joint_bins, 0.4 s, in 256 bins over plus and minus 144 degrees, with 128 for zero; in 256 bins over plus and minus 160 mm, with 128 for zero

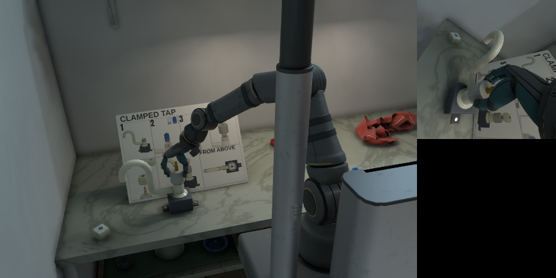R joints -4 22 35 106 7 23 -34, 425 313 130, 1 -3 -100, 49 87 -2, 38, tips 13 13 104, 20 64 106, 5 65 105. Torso joints 514. Base. Camera -541 378 742, 87 -16 -46, -20 -98 -6

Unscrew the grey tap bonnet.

126 147 134 104 119 161 97 73 128 128 128 128 128 128 128 128 128 128 128 128 128
